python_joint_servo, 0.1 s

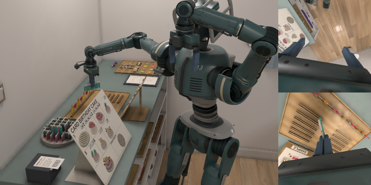R joints 82 107 -94 82 -87 79 -22, 235 -676 151, 0 0 -100, -6 -100 0, 2. L joints 159 35 -113 96 -34 106 -123, 314 161 540, 0 0 -100, 0 100 0, 110. Torso joints 479. Base. Camera 1218 1054 1001, -56 -72 -42, -79 62 -1
right.servo_j([1.436, 1.874, -1.633, 1.440, -1.510, 1.387, -0.378])
right.gripper.move(0.002)
left.servo_j([2.782, 0.615, -1.974, 1.672, -0.592, 1.853, -2.145])
left.gripper.move(0.110)
torso.move(0.479)
base.move(0.000, 0.000, 0.000)

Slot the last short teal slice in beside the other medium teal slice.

right.servo_j([1.421, 1.821, -1.615, 1.455, -1.516, 1.388, -0.135])
right.gripper.move(0.000)
